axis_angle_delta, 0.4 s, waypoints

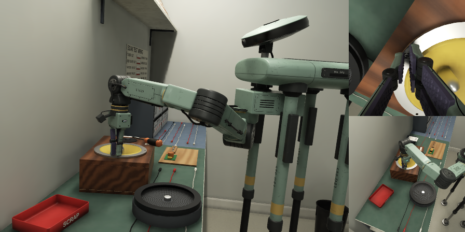R 696 35 154, 1 0 -100, 51 -86 0, 7. Base. Camera 618 1108 462, -11 -98 -15, -99 11 7

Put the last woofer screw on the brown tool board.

position: 0.0 -0.2 0.0; rotation: 0.00 0.01 1.00 54.3; gripper: 0.5
base: 0.0 0.0 0.0
